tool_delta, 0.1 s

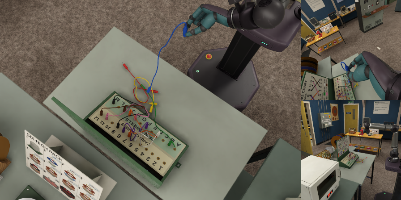R 113 753 481, -71 62 -34, -28 19 94, 0, tips 16 37 124, 16 58 126, 7 45 63, -10 43 56, -22 42 51. Base. Camera 2192, -1 95 32, 100 1 0

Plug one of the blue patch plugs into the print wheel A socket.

R421488501499514504500t502516494i502484494m500500500r500500500l501500501 B500500500
